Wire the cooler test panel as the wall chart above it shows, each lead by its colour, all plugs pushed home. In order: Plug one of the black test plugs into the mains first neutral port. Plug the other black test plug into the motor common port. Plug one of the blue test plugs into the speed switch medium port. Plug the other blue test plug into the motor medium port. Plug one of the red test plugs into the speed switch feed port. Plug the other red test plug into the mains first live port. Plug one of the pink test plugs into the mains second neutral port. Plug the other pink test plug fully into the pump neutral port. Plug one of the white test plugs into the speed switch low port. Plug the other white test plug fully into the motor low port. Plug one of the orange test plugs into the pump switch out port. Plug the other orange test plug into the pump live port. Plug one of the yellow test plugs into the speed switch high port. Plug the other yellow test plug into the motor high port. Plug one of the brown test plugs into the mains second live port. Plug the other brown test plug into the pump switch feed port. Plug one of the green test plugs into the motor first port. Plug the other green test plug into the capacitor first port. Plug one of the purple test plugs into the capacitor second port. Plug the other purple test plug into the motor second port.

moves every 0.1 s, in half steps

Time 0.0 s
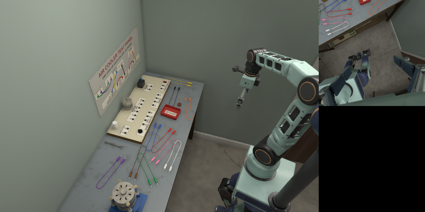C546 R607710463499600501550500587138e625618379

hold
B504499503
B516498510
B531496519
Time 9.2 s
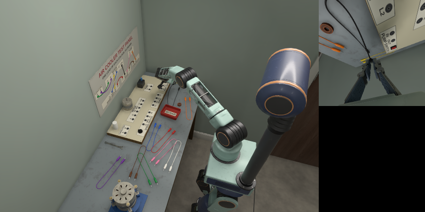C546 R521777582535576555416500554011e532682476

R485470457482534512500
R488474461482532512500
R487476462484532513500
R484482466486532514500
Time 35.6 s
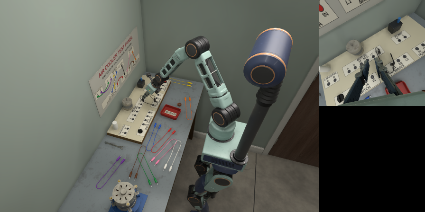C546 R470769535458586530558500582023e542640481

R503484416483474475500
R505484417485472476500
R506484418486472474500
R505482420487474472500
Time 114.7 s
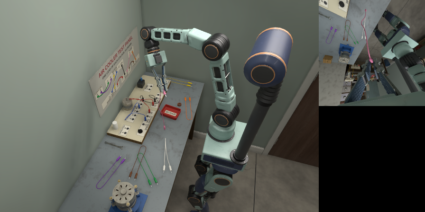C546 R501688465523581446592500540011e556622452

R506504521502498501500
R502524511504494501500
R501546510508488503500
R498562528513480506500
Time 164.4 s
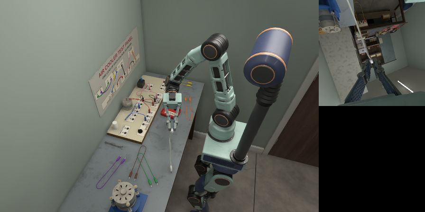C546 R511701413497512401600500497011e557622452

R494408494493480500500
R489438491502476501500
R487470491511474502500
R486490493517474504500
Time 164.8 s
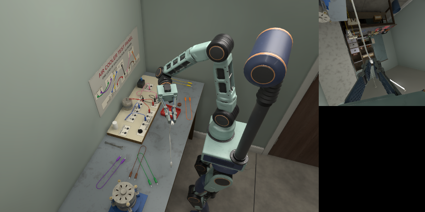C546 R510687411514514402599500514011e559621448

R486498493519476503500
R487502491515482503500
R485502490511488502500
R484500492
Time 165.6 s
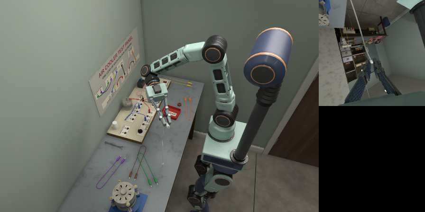C546 R503687407528526408596500529011e554622447

hold
hold
hold
R497500501
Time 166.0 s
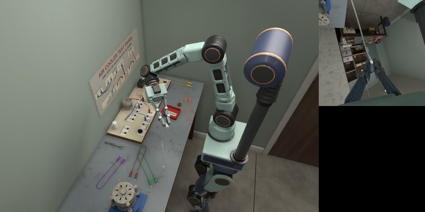C546 R503687407528526408596500529011e554622447

R496504499500498500500
R496524499504496501500
R496548507511494505500
R489562531519492508500
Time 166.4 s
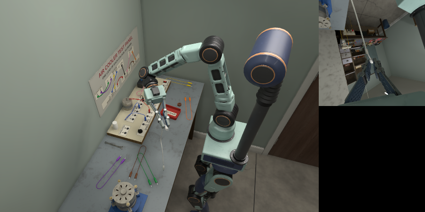C546 R502692407530530409595500531011e551623448

R480566559527488510500
R472560578529486510500
R469552587530486513500
R467552589529486514500
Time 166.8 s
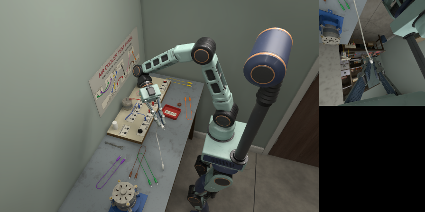C546 R497705423535550421592500540011e544627452

R467554589529486514500
R469558587531486515500
R470560585531486515500
R471562584529484517500
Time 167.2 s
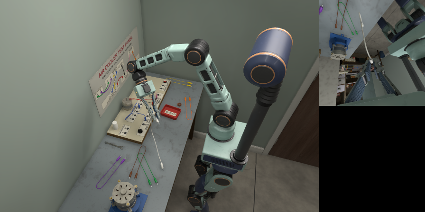C546 R490717442536569437587500550011e537631456

R469564583528484519500
R470566581530486520500
R471566577530486520500
R473566573529484522500
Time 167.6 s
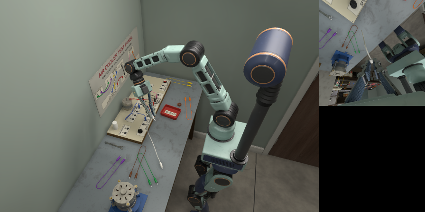C546 R483732460532585457581500559011e533634458

R474568572528484523500
R475566567526484522500
R476562561525484524500
R478558555527484525500
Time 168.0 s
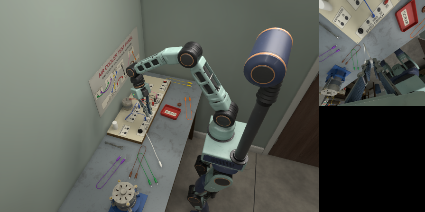C546 R478746474521595478573500569011e531635458

R481552550526484527500
R484544542524484525500
R486538536523484527500
R488532528521484526500
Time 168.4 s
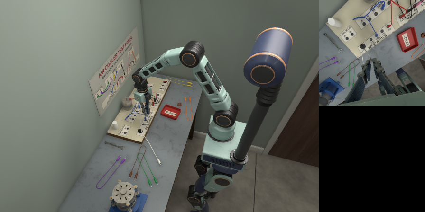C546 R474756484504600497564500577011e534633457

R492526523521484526500
R491522521520484528500
R491522518519484529500
R491522518517484528500
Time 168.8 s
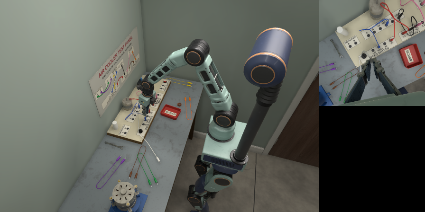C546 R472762489483598511554500584011e538630455

R491522518517482528500
R491520521514482529500
R492522519513484530500
R491534518513484530500
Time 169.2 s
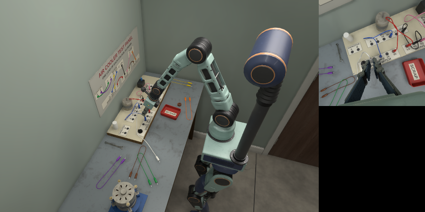C546 R470766493461590518543500590011e541630459

R491550513513486528500
R493566510509488523500
R497574505505492518500
R497566501502494511500
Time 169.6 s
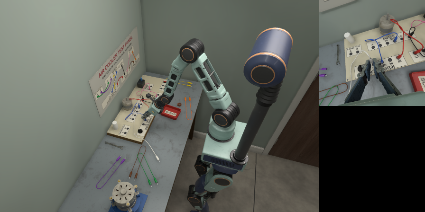C546 R469780495445581520534500594011e534640472

R497548501
R499524502502500501500
R500508500502500501500
hold
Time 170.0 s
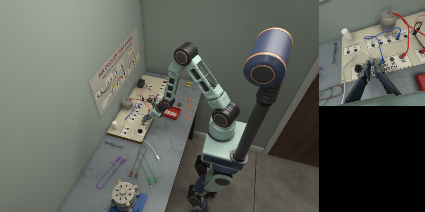C546 R469787495443579520533500594011e529646476

hold
R503506499503500499500
R507514497507500500500
R506516499
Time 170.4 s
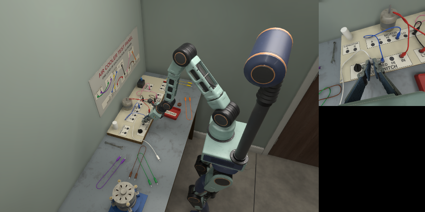C546 R469788495443579522533497594011e527647475

R503512499
R500512500
R500510500
R500508500
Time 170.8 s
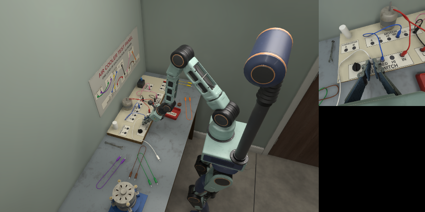C546 R470790495442578523533497594011e525649476

hold
hold
R502510501
R503516499
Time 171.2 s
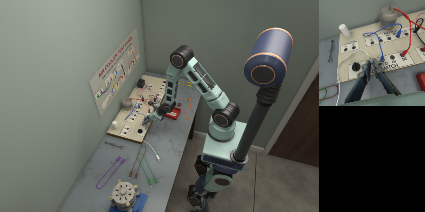C546 R470792495442578523533497594011e524650476

R503520499
R506520499
R506522499
R506522499
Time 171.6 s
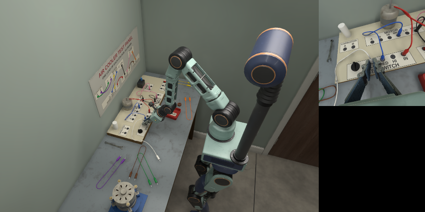C546 R470793495441577523533496594011e522652477

R507522500
R507526500
hold
R504522501
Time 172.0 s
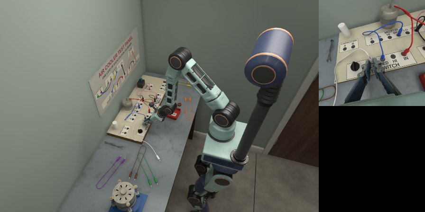C546 R470794495440577523532497595011e522653478

hold
hold
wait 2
R504510501
R502500501
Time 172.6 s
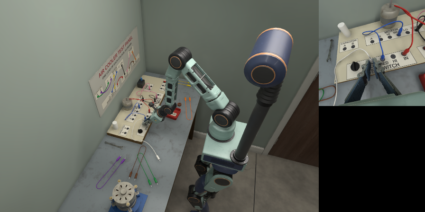C546 R470794495441578523533497594011e522653478

R502496501
R502494501
R502492501
hold
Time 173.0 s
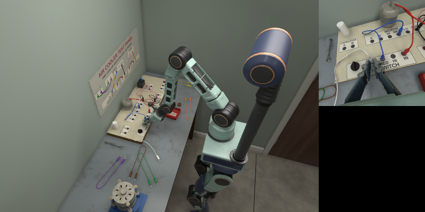C546 R469794495443579522533497594011e523652477

hold
R502494501502500501511
hold
hold
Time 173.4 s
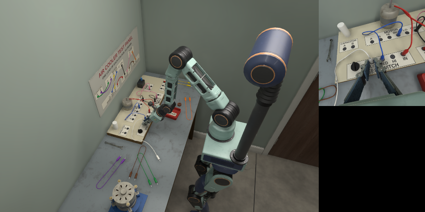C546 R470793495443579523533496594022e523651477

hold
R503488499
R507466497
R512442496
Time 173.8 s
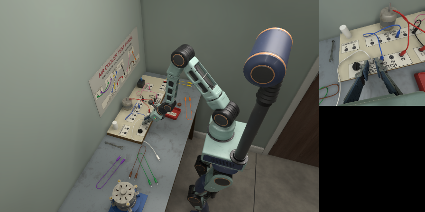C546 R471788495443579523533496594022e525648475

R516430494
R523426491498504496500
R533432486495510489500
R541446482492514483500
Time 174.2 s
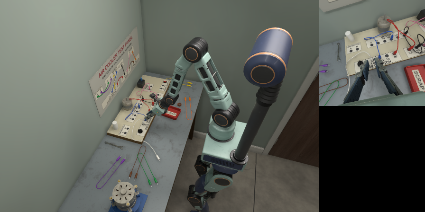C546 R477772492448582524537497593022e538634466

R548468479488518478500
R549482477483522475522
R550486475482524473500
R551486474482522473500
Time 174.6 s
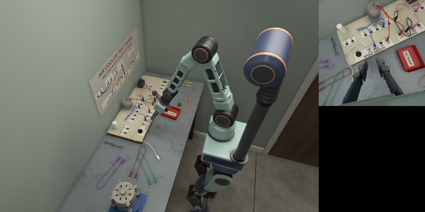C546 R488768487467592520551500586038e546626454

R549484473483522475500
R550482475483522475500
R550484475482522476500
R550486475481522475500
